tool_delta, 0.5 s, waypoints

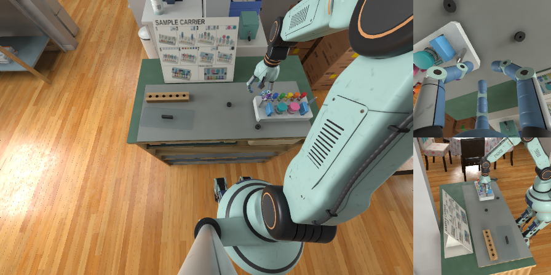R 240 520 444, 1 100 1, -59 0 80, 36, tips 0 -25 146, 22 13 147, -23 13 147. Base. Camera 1493, 0 93 36, 100 0 0

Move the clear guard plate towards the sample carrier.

R674592497499501532499t500500500i500500500m500500500 B500500500
